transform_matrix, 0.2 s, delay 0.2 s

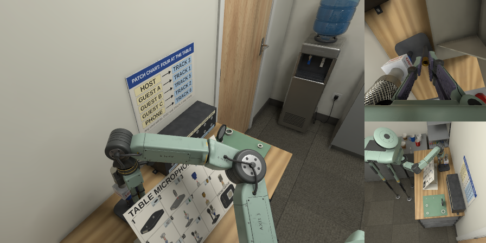R 705 66 174, 0 0 -100, -99 10 0, 14. Base. Camera 266 166 828, 62 -45 -64, -62 -78 -6
matrix: -0.103 -0.995 0.001 0.705 -0.995 0.103 -0.005 0.066 0.005 -0.001 -1.000 0.174; gripper: 0.014
base: 0.000 0.000 0.000

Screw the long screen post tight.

matrix: -0.373 -0.928 0.000 0.705 -0.928 0.373 -0.005 0.067 0.005 -0.001 -1.000 0.174; gripper: 0.009
